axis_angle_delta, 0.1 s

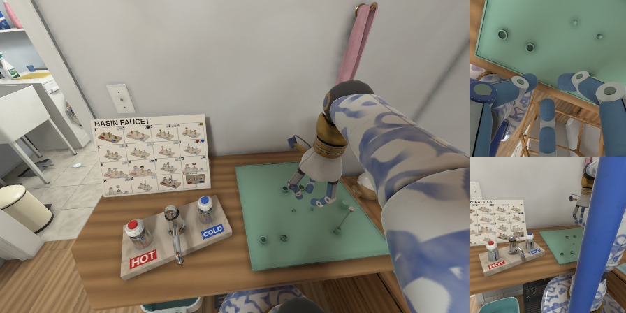R 299 -94 199, 2 0 -100, -10 -99 -1, 26, tips 0 -21 146, 18 10 146, -18 10 146. Base. Camera 25 139 570, 77 -11 -62, -14 -99 0

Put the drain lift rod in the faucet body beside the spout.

position: -0.9 -6.3 -0.6; rotation: -0.54 0.07 0.84 1.9; gripper: 2.6; thumb: 0.0 -0.1 0.0; index: 0.0 0.0 0.0; middle: 0.0 0.0 0.0
base: 0.0 0.0 0.0
